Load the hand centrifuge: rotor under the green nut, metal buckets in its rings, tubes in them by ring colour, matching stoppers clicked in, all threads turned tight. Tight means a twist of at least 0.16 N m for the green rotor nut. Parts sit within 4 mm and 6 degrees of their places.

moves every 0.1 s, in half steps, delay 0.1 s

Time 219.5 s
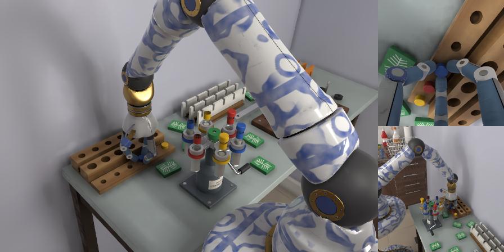C536 R478657424500600500429500571019t500483647i516509647m486509647e515537380

Rt500514491i481489488m519488487
Rt500523485i471483478m529483476
Rt500525485i469483476m531482475
R500496500m530483476
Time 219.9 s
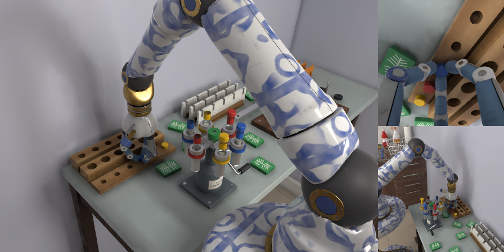C536 R478657424500600500429500571015t500485646i514508646m488507646e515537380

R500480500
R500460500
R500436500
R502418501
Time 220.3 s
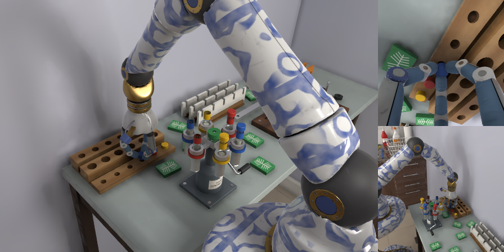C536 R478653424500600500429500571014t500485646i514508646m488507646e516534378

R505402498
R510396495
R523398489
R537404482
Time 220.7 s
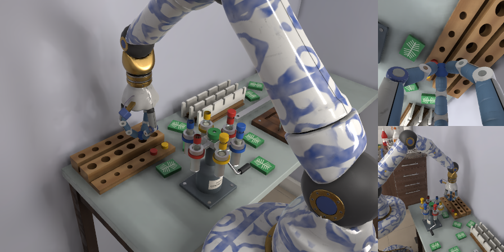C536 R479633423500600500429500570014t500485646i514508646m488507646e522524372

R552412475
R565422469
R576436462
R581446460
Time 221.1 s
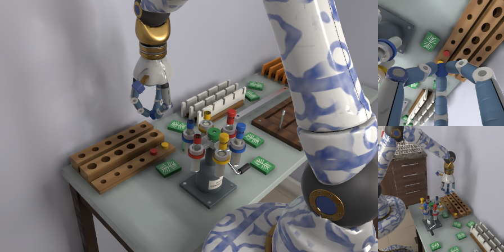C536 R489615418500600501429499571014t500485646i514508646m488507646e534513362

R578456463
R568464466
R550476476
R532486484
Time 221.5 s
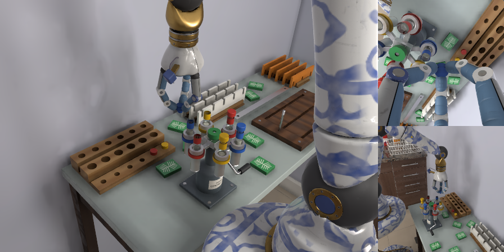C536 R506604410499600501429499571014t500485646i514508646m488507646e549505349

R518494492
R510496497
hold
R500498500
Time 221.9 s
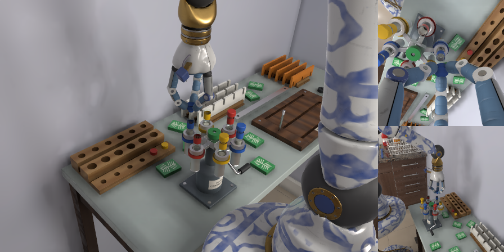C536 R509602408500600500429500570014t500485646i514508646m488507646e551505348

hold
hold
R501512498
R501524496t500523486i470482476m530484476
R500526496
